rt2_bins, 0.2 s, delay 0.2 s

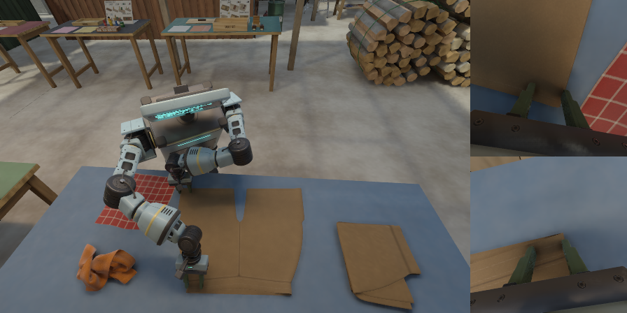R 714 -215 819, 41 -23 -88, -48 -88 0, 45. L 279 -124 817, 4 2 -100, -40 -92 -3, 45. Base. Camera 990 -137 1736, -64 28 -72, 43 90 -4

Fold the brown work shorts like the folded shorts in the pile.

0 128 128 128 128 128 128 150 129 128 126 128 128 128 150 128 128 128
